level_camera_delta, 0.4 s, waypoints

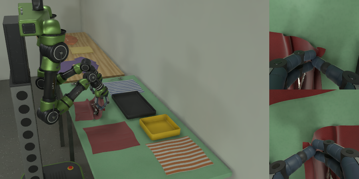R -192 936 1690, 0 100 0, -97 0 -23, 0, tips 0 -6 143, 12 5 145, -12 6 145. L -254 937 1916, 0 100 -1, 96 0 28, 0, tips 0 5 142, 12 -6 144, -12 -7 145. Base. Camera 1014, 1 43 90, 100 -3 0

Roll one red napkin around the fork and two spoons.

R490504497t500510496i500493497m500492496 L489503498t500492496i500506497m500507496 B500500500
